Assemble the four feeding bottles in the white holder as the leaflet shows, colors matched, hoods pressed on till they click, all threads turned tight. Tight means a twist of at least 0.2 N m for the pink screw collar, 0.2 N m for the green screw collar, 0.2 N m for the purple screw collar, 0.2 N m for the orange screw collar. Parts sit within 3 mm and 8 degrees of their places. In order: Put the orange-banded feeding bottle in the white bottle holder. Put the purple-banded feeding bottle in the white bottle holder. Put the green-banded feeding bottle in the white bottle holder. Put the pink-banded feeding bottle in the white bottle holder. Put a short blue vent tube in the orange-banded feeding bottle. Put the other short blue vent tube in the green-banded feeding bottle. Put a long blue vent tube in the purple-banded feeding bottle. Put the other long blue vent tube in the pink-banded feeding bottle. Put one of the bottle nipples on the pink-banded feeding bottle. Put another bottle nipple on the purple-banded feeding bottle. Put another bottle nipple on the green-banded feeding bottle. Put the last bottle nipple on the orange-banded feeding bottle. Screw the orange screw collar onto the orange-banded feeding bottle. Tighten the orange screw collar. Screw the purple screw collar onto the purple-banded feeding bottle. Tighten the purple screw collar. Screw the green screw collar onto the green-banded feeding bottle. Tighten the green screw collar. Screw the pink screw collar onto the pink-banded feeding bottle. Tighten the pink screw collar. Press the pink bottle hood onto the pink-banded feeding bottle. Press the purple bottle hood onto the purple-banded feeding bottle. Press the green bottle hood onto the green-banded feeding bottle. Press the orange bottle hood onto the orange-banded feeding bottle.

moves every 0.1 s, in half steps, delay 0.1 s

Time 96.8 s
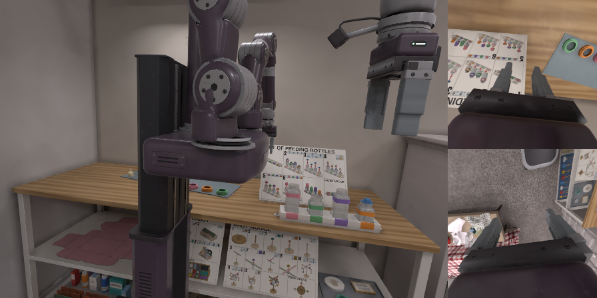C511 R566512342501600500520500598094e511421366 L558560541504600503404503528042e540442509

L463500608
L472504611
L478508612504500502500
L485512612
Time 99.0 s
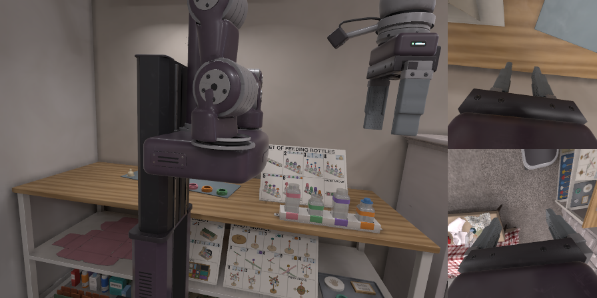C511 R566512342501600500520500598094e511421366 L546571598502600506404500528042e534477537

B490500500
B482500500
B474501500
B467501500
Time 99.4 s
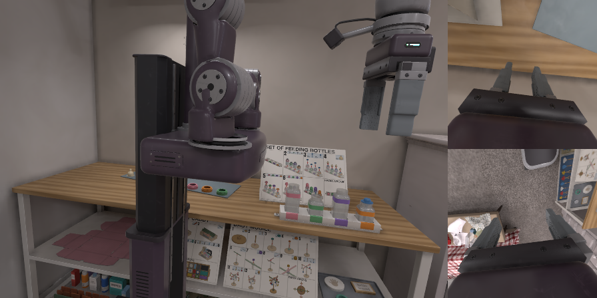C511 R563512343500600500520500598094e507421367 L544571598502600506404500528042e530477537

B460501500
B454500501
B448501501
B443501500
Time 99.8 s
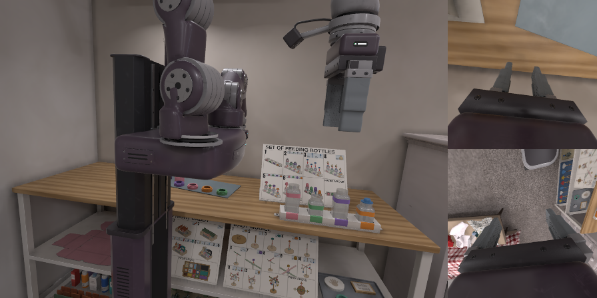C511 R547512347500600500520500598094e491421370 L527571602502600506404500528042e514477541

B438501500
B435501501
B432501501
B430501500
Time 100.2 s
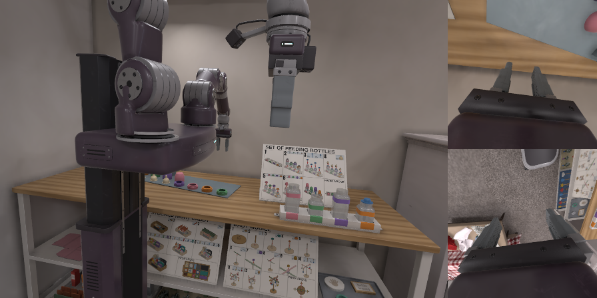C511 R525512351500600500520500598094e466421375 L505571607502600506404500527042e489477546

B428501500
B427502501
B428502501
B429501500
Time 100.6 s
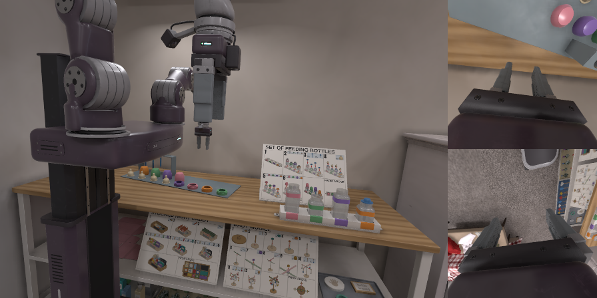C511 R492512358501600500520500598094e437421382 L472571614502600506404500527042e460477553

B431501500
B434501501
B438501501
B442501500
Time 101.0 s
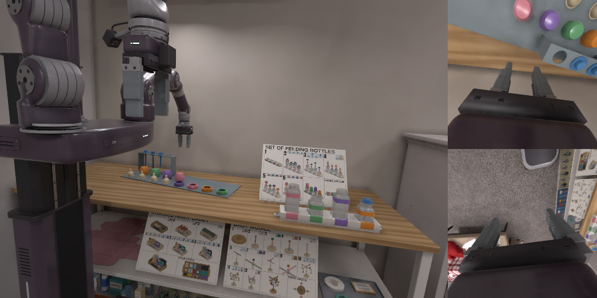C511 R463512365501600500520500598094e409421388 L443571620502600506404500527042e431477559

B447501500
B453501500
B459501500
B466501500
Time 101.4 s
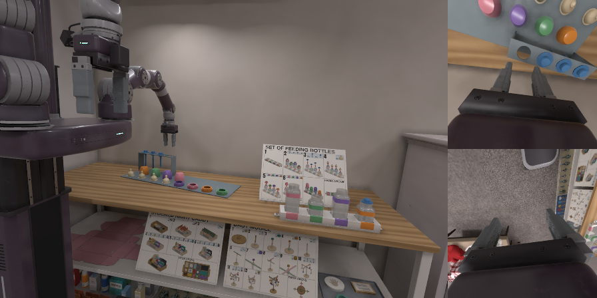C511 R441512370501600500519500598094e386421393 L420571625502600506404501527042e409477564

B473500501
B480500501
B488500500
B495500500
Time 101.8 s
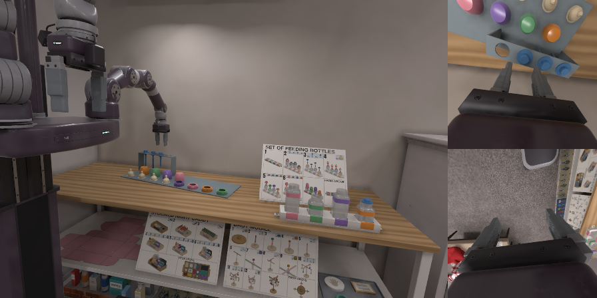C511 R430512372501600500519500598094e375421395 L409571628502600506404501527042e397477566

hold
hold
hold
hold
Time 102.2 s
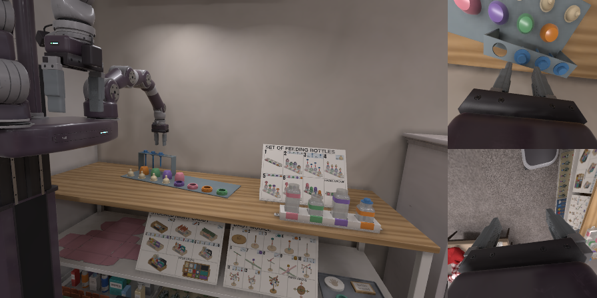C511 R429512372501600500519500598094e373421395 L407571628502600506404500527042e396477567

hold
hold
hold
hold
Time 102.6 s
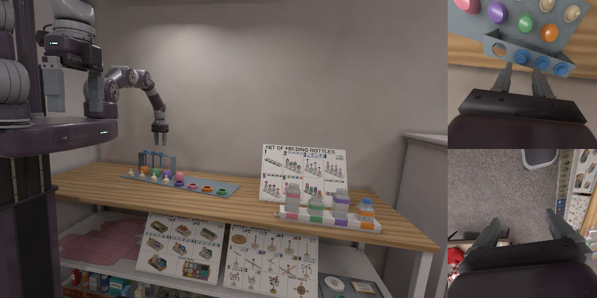C511 R428512372501600500519500598094e373421395 L407571628502600506404500527042e396477567

L502516499
L502532499
L501540497
L502540499
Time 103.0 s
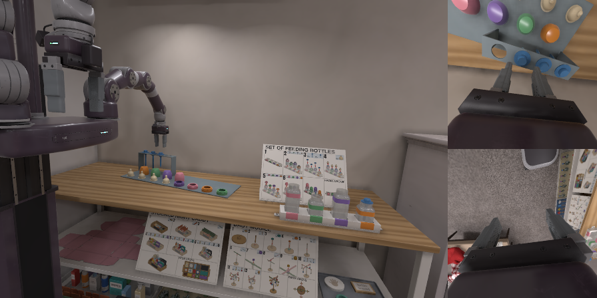C511 R429512372501600500519500598094e373421395 L408575628502600506404500527042e396480567

L501536497
L501528497503502501500
L501520497
L501514497
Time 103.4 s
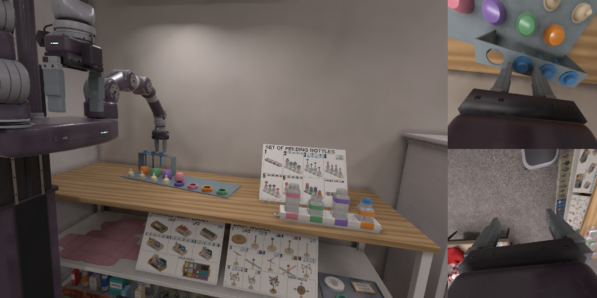C511 R429512372501600500519500598094e373421395 L408583628502600506404500527042e396485568

L499506498
hold
hold
hold
